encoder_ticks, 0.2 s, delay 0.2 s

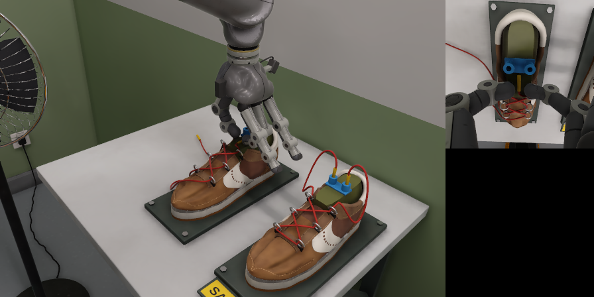R joints 3 38 -22 79 -5 74 62, 678 -193 125, 5 -1 -100, -33 -94 0, 12, tips 0 -19 158, 30 122 159, 0 17 160, -30 124 157. Torso joints 684. Camera 36 -491 551, 74 40 -54, 48 -87 3
2080,2486,1794,2947,1991,2889,2748,12,0,-19,158,30,122,159,0,17,160,-30,124,157,684

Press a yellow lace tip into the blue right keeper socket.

2075,2469,1791,2970,1990,2881,2750,13,0,-19,158,30,125,157,0,17,160,-30,125,157,684
